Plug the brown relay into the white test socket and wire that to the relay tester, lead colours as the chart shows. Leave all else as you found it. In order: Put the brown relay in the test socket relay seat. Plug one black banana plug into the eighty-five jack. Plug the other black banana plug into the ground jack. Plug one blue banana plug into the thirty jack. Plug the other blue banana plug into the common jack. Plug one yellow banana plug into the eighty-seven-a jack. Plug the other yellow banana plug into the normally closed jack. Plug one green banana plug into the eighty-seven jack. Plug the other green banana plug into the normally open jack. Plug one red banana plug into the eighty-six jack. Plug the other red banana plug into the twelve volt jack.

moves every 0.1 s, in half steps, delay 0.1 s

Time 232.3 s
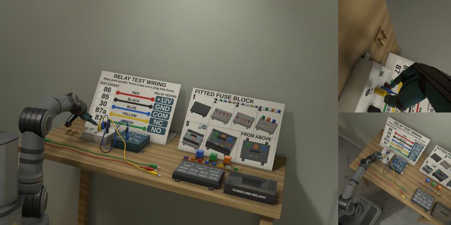C516 R432638660569564534457498590012t511523604i513557605m505538554e406606544

R556416419499528504500m500500505
R583454408499528504500
R605484403499528504500m500500502
R612500401499528504500
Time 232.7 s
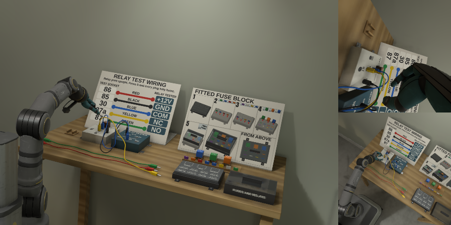C516 R439623647572565523472498596014t512521604i513558605m505536561e407605535

R613506403499526504500e513506441
R614508401497526503500
R613510403497526503500
R613510403497526503500
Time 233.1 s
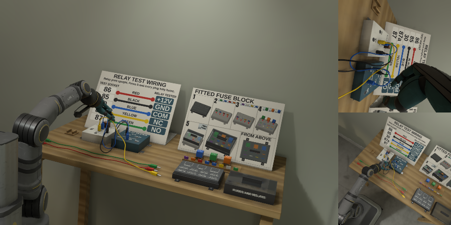C516 R458623629573567511487497599014t512521604i513558605m505536562e409606525

R613510403499526504500
R612512403499526504500
R607524405499526504500
R601544412497526503500
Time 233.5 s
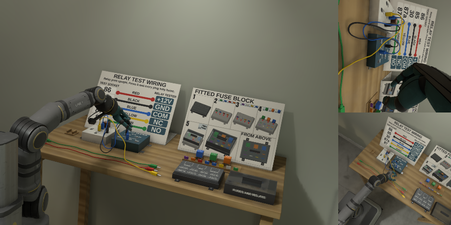C516 R476625614573569501501498600014t512521604i513558605m505536562e409607518

R588568423497526503500
R572588436500526502500
R559602447500524502500
R546604456500522502500
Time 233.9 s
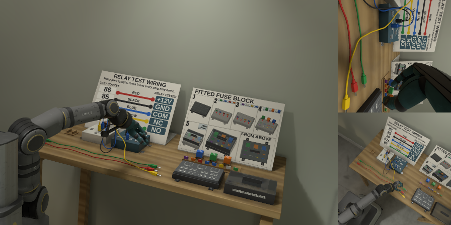C516 R494635597570570488518499598014t512521604i513558605m505536562e409608517

R536590466500518502500
R527570476500514502500
R516542486
hold
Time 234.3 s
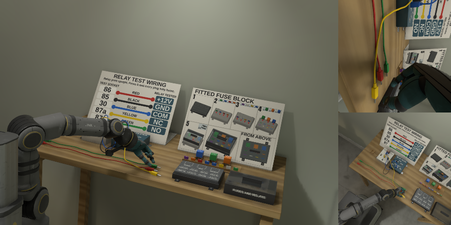C516 R501652590568571480529499596014t512521604i513558605m505536562e407607521

hold
hold
hold
R507506504498518501500t500504500i499496500
R515514506500534502500
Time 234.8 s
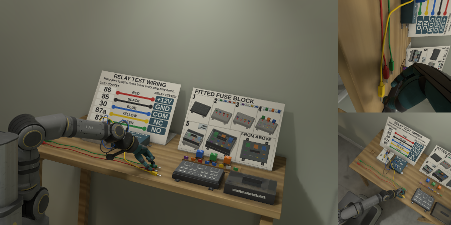C516 R502654589567571479531500595014t512521604i513558605m505536562e407606522

R517524506500538500500i500495500
R514528503500528500500t500503500i500495500
R506522500t500503500i500495500
R502512499500506500500i500495500
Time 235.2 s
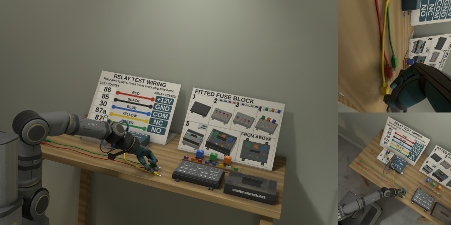C516 R504657590561571467548500588007t512525604i513553605m505536562e407605530

Rt500503500i501495500
R500496502t500503501i501494500
R500478506503502505500t501503499i501495498
R498454514509504513500t502513496i503486494m500500498
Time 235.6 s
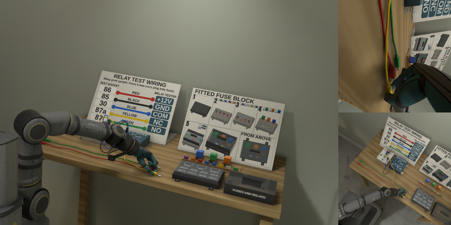C516 R504659589561571465550500587003t512527605i513549606m505536562e408605531

R494430525520506526500t503523490i504478488m500500497
R488416538531508539500t503526488i504476487
R485412552540508547500t503526488i503476487m500500497
R481418565542510552500t504525489
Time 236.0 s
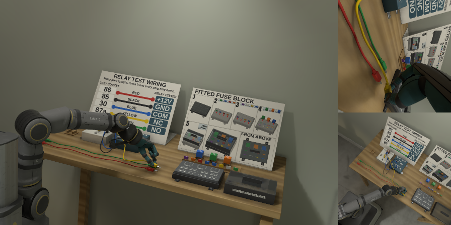C516 R502649593549582471553498584001t512528604i515546605m505536560e409605532

R476430577544510553500m500500497
R472446584544510553500
R470462592546510553500
R469472597546510553500m500500498
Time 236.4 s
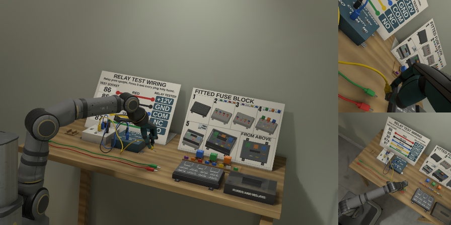C516 R498637606520598492560495580000t511528604i514546605m505537556e413606542

R468480601546510555500
R466482601544510555500
R466486601544510555500t506525489m500501498
R467492597544510553500
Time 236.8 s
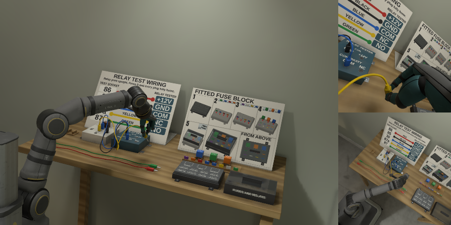C516 R491632624488598518566495575000t511528604i514546605m505537555e418609552

R470516583544512553500
R475538566541512550500
R481556543535510540500
R488556524526506529500
